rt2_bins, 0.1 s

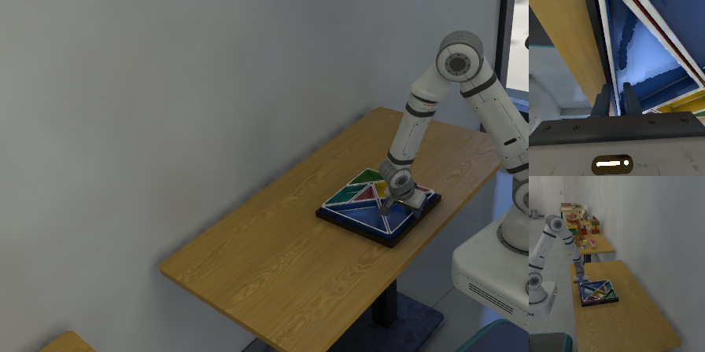R 377 97 39, 8 -42 -90, 98 17 0, 20. Base. Camera -555 1165 1127, 72 -44 -54, -59 -80 -14

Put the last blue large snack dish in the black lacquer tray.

0 128 128 135 128 128 128 210 128 128 128
